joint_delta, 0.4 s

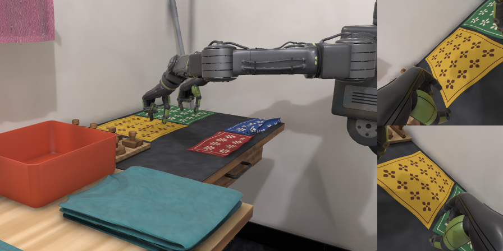R joints 80 8 -83 50 58 -56 38, 681 -26 837, 1 2 -100, 98 19 1, 26, tips 15 18 124, 15 75 125, 6 43 74, -10 40 66, -21 39 59. L joints 86 31 -97 68 -116 51 -134, 668 182 839, 2 -1 -100, -100 5 -2, 26, tips 15 -18 124, 16 -76 126, 6 -43 74, -10 -41 66, -22 -40 59. Torso joints 343. Base. Camera -195 1244 1201, 55 -79 -27, -82 -57 2

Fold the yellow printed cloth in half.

R500502500504499498503499t500500500i500500500m500500499r500500500l500500499 L500502500505498501503501t500501500i500500500m500500500r500500500l500500500 B579500499
